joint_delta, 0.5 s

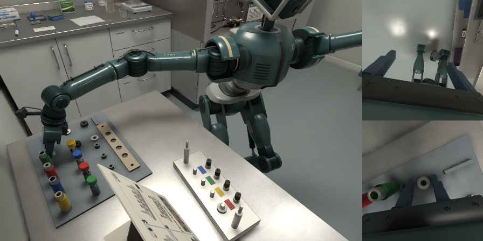R joints 85 105 -91 45 85 -66 27, 129 -883 32, 3 -39 -92, -99 -10 1, 38. L joints 120 41 -78 100 -60 115 -112, 377 177 289, 0 0 -100, 0 -100 0, 110. Torso joints 260. Base. Camera 775 -654 606, -72 28 -63, 35 94 3

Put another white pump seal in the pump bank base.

R502498483498510510500500 B500500500
